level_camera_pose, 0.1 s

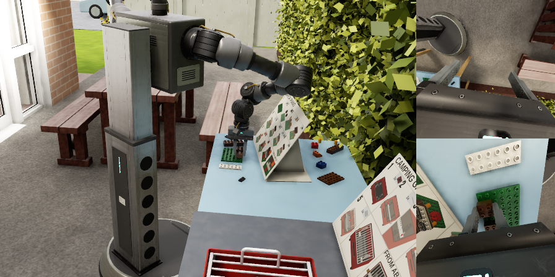R 163 769 1613, 0 100 0, -99 0 12, 31. L -243 408 2144, 0 100 0, 17 0 98, 110. Base. Camera 804, 1 40 92, 100 -3 0
R541692653500600500401500512031 L439602786500600500517500598110 B500500500

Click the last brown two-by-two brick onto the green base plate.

R541693653500600500401500513000
